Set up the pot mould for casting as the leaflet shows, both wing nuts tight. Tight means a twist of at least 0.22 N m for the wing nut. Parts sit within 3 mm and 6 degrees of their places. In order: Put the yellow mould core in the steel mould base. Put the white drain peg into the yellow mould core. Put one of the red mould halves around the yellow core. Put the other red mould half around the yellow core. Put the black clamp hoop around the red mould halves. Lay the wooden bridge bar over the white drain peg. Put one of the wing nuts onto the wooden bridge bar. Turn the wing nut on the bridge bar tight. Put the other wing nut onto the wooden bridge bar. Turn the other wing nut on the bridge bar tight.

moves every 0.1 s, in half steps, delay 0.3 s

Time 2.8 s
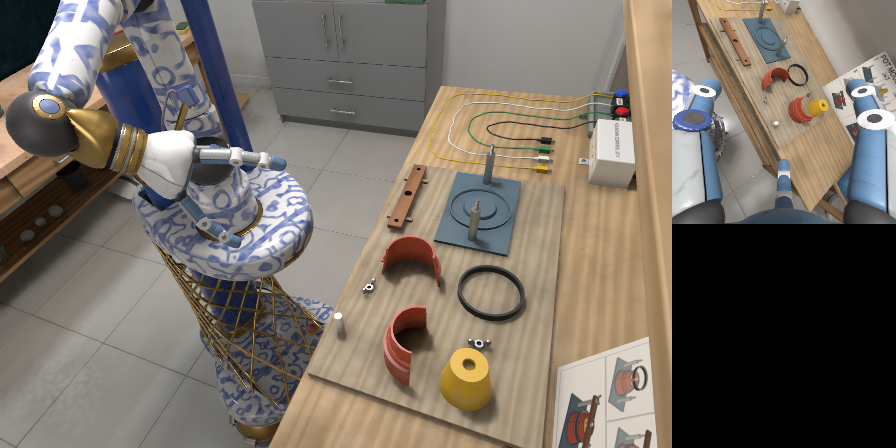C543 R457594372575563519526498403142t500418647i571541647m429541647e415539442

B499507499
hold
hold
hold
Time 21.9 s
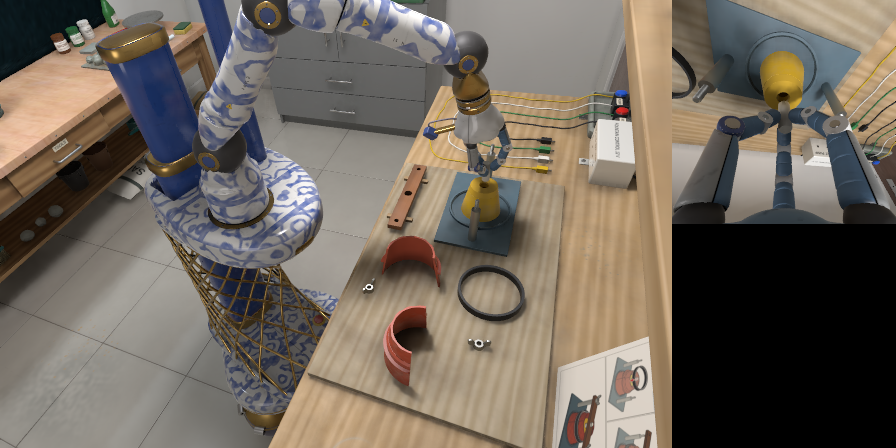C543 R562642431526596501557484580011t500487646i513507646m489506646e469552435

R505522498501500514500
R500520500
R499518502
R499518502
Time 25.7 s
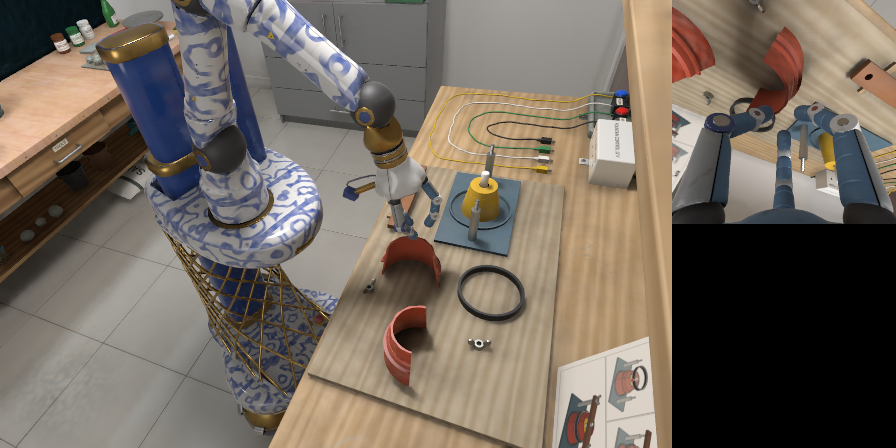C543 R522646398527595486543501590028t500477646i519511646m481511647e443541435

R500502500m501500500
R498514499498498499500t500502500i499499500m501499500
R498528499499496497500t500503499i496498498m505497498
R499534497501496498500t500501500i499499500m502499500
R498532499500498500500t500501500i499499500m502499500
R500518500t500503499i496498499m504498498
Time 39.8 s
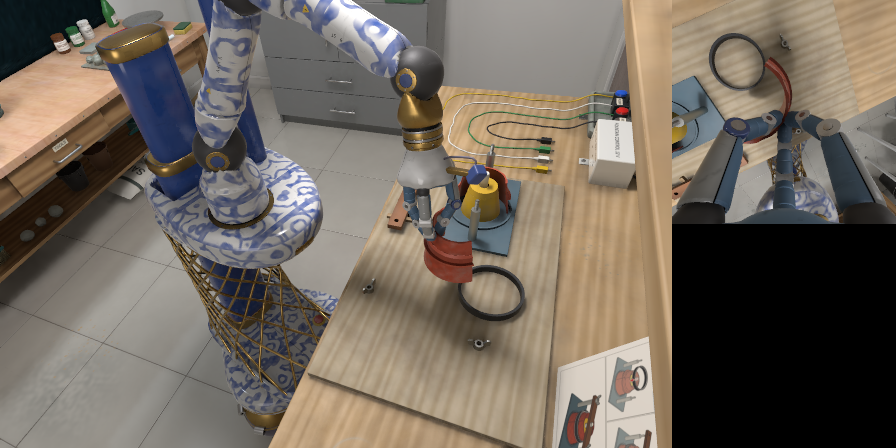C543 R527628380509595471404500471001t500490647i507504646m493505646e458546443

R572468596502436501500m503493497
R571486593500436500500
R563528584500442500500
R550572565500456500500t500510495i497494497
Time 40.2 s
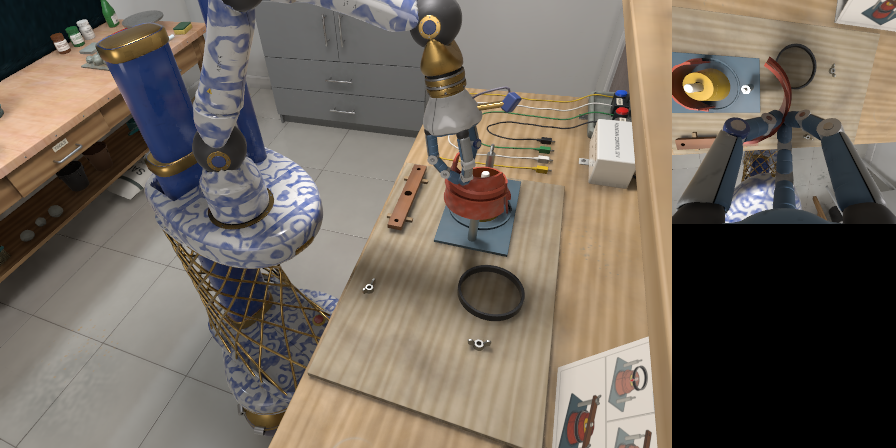C543 R543618401520595478428499431001t500490647i507504645m493505646e456545446

R531604538502472501500
R513612517503488499500
R503600504
R498576499
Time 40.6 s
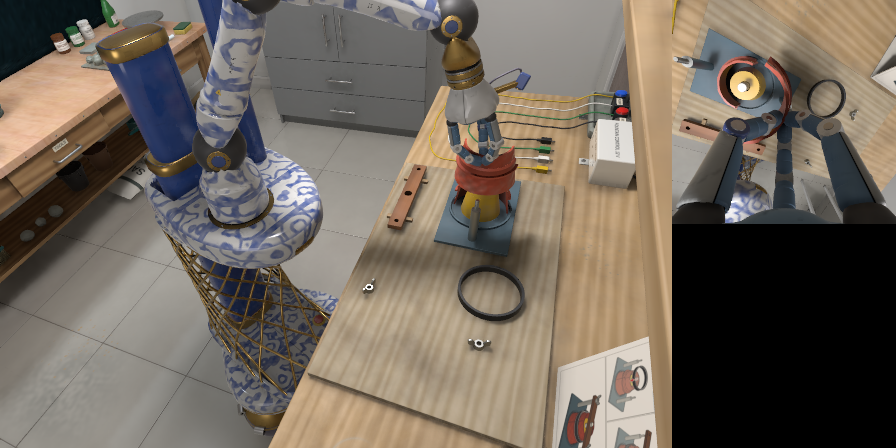C543 R554624416525596485456497410001t500490647i507504645m493505646e462547448

R497542498
hold
hold
hold
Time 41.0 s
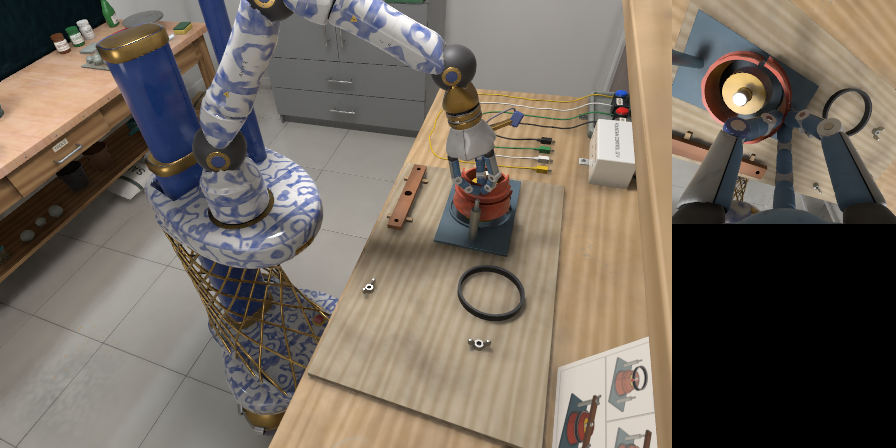C543 R556646418526596487461498408001t500491647i507504645m493505646e468551448

hold
Rt500510494i498493497m502493497
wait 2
R503506506496500503500
R505512512494500503500
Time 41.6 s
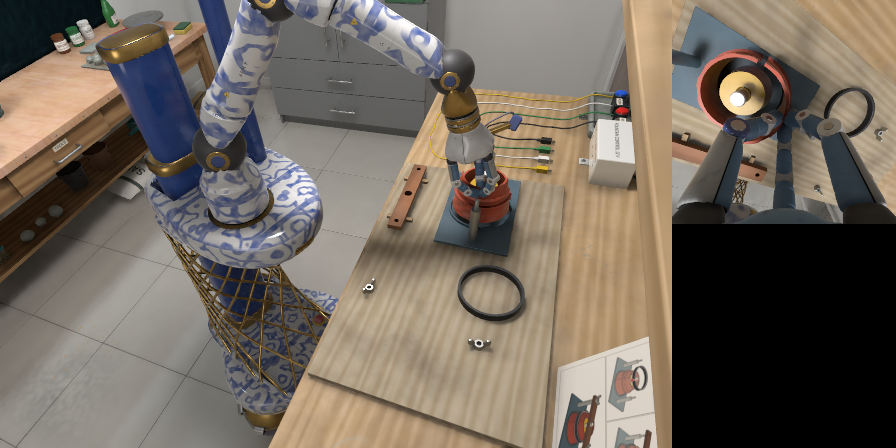C543 R556646418526596487461498408001t500491647i507504645m493505646e469551448

R507516513494500503500
R503516506
R501516503
R500514500498500499500
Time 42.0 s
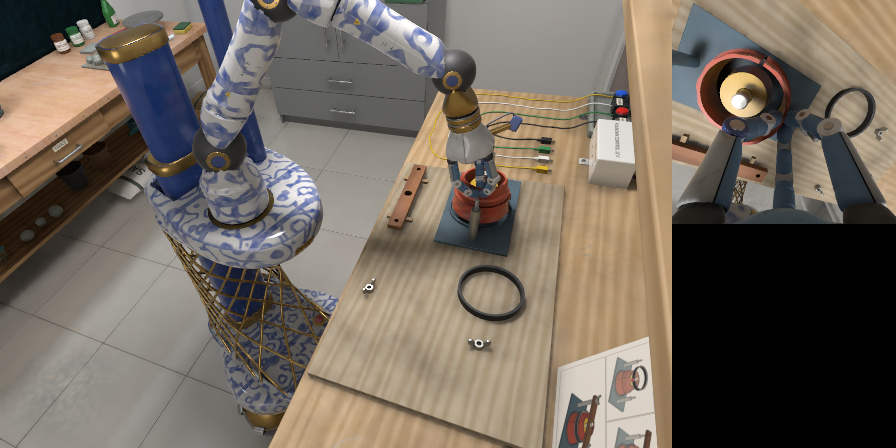C543 R557648419525596485461496408001t500490646i507504645m493505645e470552449

R500508500
hold
hold
hold
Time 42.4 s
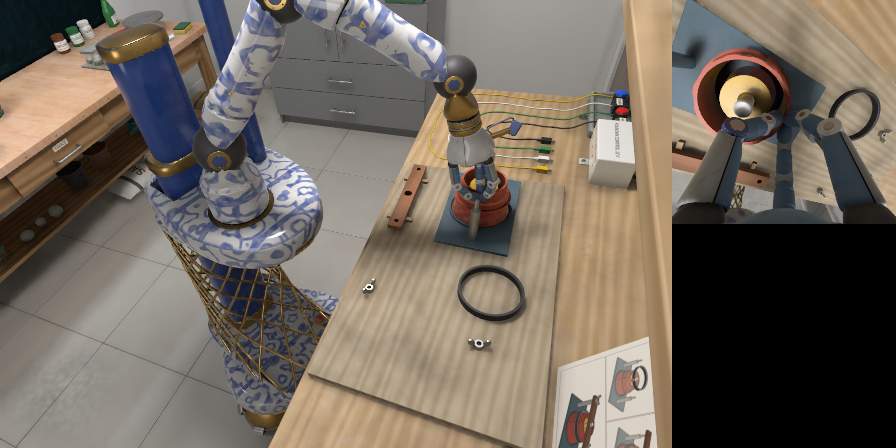C543 R557651420524596483461494408001t500490646i507504645m493505645e472554450

Rt500505498i499497499m501497499
R500498500500498500500t500501500i499500500m501500500
Rt500499500i501500500m499500500
Rt500498500i502500500m498501500
Rt500498499i503501499
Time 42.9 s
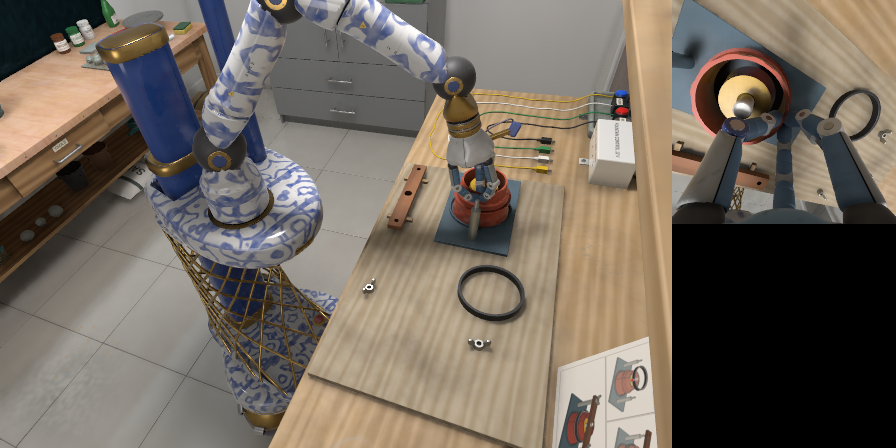C543 R557651420524595483461494408001t500490647i507504645m493505645e472554451

Rt500498500i503501500m497501500
Rt500497500i503502500m497501500
Rt500499500i501500501m499500500
R499486502t500497500i503502501m497502501
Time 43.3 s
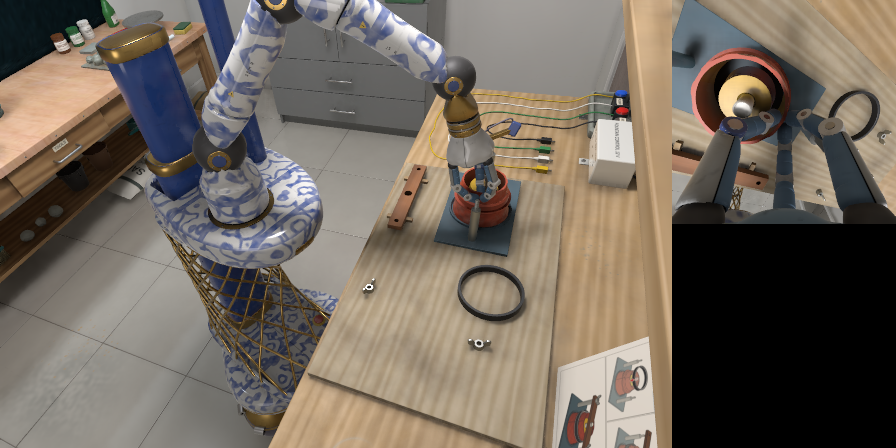C543 R557651420525595483462494408006t500488647i509505645m492506646e472554450

R500468504t500499500i502501501m498501501
R501442498501496503500t500494500i507504501m493504501
R501420487502492505500i504502501m495502501
R497428457503486511500t500495500i505503500m494503500
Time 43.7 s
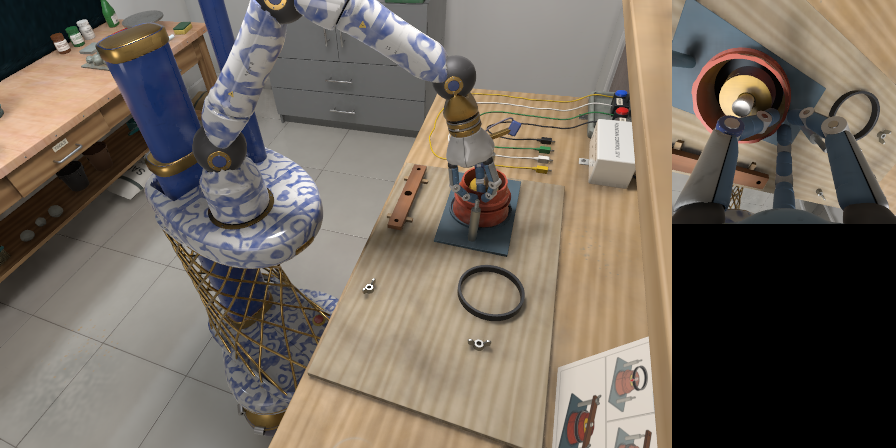C543 R557650421525595483462494408011t500485647i511507646m489507646e471553450

R495452424503478515500t500498500i502501500m498501500
R496480397504474518500t500496500i505503500m495503500
R494502389505472516500t500497500i502501500m498501500
R491518389505472516500t500495500i505503500m495503500
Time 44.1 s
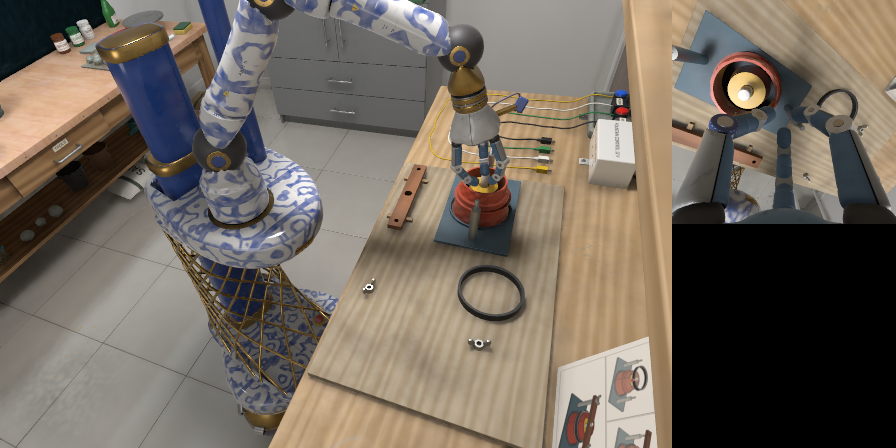C543 R557636417522597486467493406023t500480647i516509647m483510647e468551448

R492528392506472515500t500497500i502501500m498501500
R496546401506474515500t500495500i505503500m495503500
R495564412507476513500t500498500i502501500m498501500
R496580438504480509500t500495500i505503500m495503500
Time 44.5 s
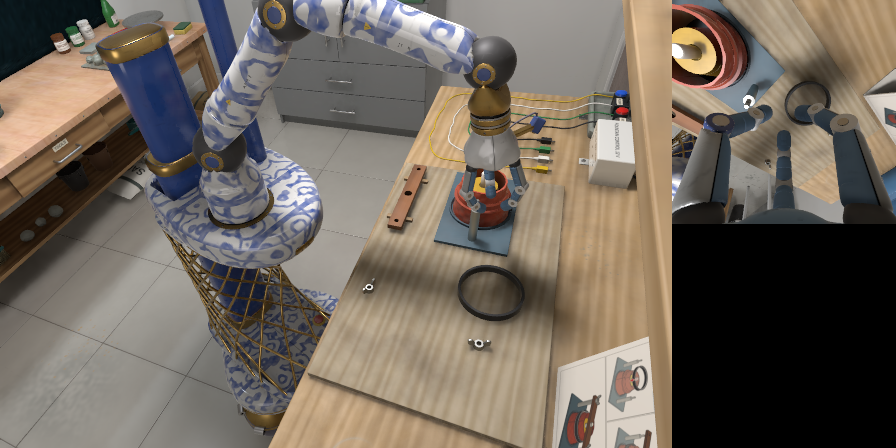C543 R555635395512599492488493401031t500476647i520512647m480512647e476557435

R497588464503484506500t500498500i502501500m499501500
R501580487503490504500t500495500i505503500m495503500
R500562496501494503500t500491500i509505500m491505500
R498534499t500486500i513507500m487507500
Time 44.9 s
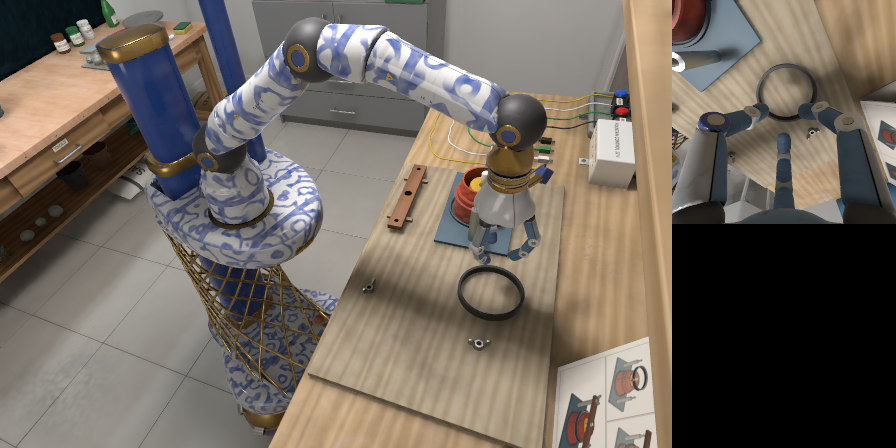C543 R554648377503600498506498400040t500471647i524514647m476514647e484569421

R499512502500498500500t500483500i515509500m485509500
Rt500482500i516509500m484509500
Rt500482500i516510500m483510500
Rt500482500i516510500m483510500
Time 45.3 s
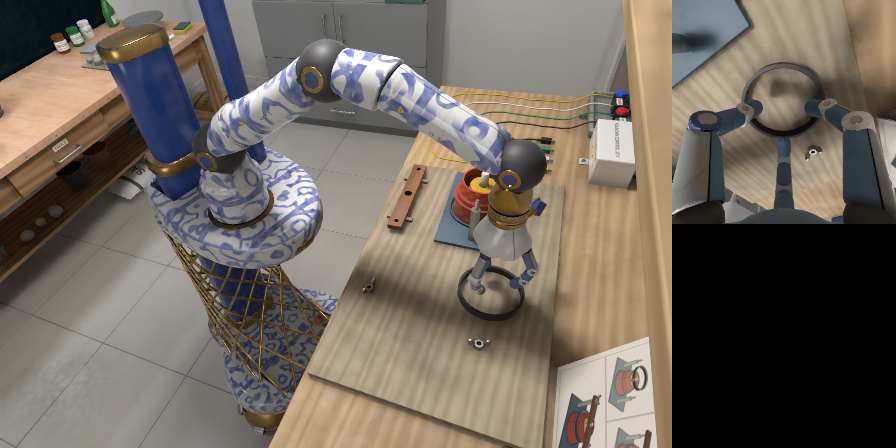C543 R553662375500600499512499401060t500461647i533519647m467519647e488575418

Rt500482499i516509499m484509499
Rt500485500i516509499m485509499
Rt500489500
Rt500493500
